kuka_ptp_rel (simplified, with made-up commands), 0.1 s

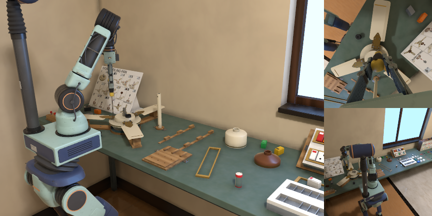R joints 21 32 70 97 -31 75 -89, 433 228 262, -3 0 -100, 59 81 -2, 31. Torso joints 321. Base. Camera -651 -1167 689, 69 65 -31, 67 -74 -3

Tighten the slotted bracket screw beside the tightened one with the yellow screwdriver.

PTP_REL {A1 0.50, A2 1.74, A3 2.20, A4 -0.06, A5 -2.25, A6 1.18, A7 -10.07}
GRIP(21.8)
